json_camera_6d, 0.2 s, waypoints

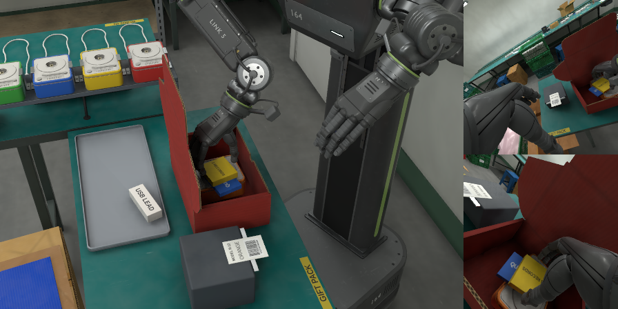R -33 20 1167, 0 80 60, -88 29 -38, 59, tips 13 -2 104, 18 69 105, 4 70 105, -11 71 102, -23 66 91. L 179 -34 918, -9 65 75, 85 -34 40, 81, tips 13 10 103, 18 -89 104, 3 -90 105, -11 -90 102, -24 -88 86. Base. Camera 852, -1 -76 -65
{"right": {"position": [-0.033, 0.020, 1.167], "rotation": [0.474, 0.529, -0.704, -0.881, 0.289, -0.376], "gripper": 0.059, "thumb": [0.013, -0.002, 0.104], "index": [0.018, 0.069, 0.105], "middle": [0.004, 0.070, 0.105], "ring": [-0.011, 0.071, 0.102], "little": [-0.023, 0.066, 0.091]}, "left": {"position": [0.179, -0.034, 0.918], "rotation": [-0.516, -0.676, 0.526, 0.852, -0.343, 0.395], "gripper": 0.081, "thumb": [0.013, 0.010, 0.103], "index": [0.018, -0.089, 0.104], "middle": [0.003, -0.090, 0.105], "ring": [-0.011, -0.090, 0.102], "little": [-0.024, -0.088, 0.086]}, "base": [0.000, 0.000, 0.000]}

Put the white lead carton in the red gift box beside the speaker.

{"right": {"position": [-0.025, -0.027, 1.130], "rotation": [0.513, 0.528, -0.677, -0.858, 0.306, -0.412], "gripper": 0.081, "thumb": [0.013, -0.013, 0.102], "index": [0.018, 0.085, 0.105], "middle": [0.004, 0.087, 0.105], "ring": [-0.011, 0.085, 0.102], "little": [-0.023, 0.083, 0.088]}, "left": {"position": [0.180, -0.035, 0.918], "rotation": [-0.516, -0.676, 0.526, 0.852, -0.343, 0.396], "gripper": 0.081, "thumb": [0.013, 0.010, 0.103], "index": [0.018, -0.089, 0.104], "middle": [0.003, -0.090, 0.105], "ring": [-0.011, -0.090, 0.102], "little": [-0.024, -0.088, 0.086]}, "base": [0.000, 0.000, 0.000]}
